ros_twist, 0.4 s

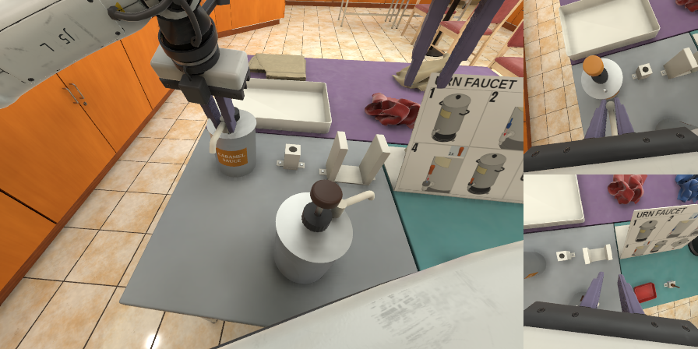R 382 -375 325, 3 -19 -98, -67 -73 12, 34. L 512 -56 213, 33 -17 -93, -52 -86 -3, 18. Base. Head -17 50. Camera 144 -23 476, 61 -19 -77, -30 -96 0

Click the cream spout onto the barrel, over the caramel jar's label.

right_twist: {linear: {x: 0.049, y: -0.135, z: -0.012}, angular: {x: 0.01, y: -0.42, z: 0.47}}
right_gripper: {position: 0.034}
left_twist: {linear: {x: 0.048, y: -0.002, z: -0.021}, angular: {x: -0.04, y: 0.10, z: 0.40}}
left_gripper: {position: 0.000}
cmd_vel: {linear: {x: 0.000, y: 0.000}, angular: {z: 0.000}}
head: {pan: 0.00, tilt: 0.00}
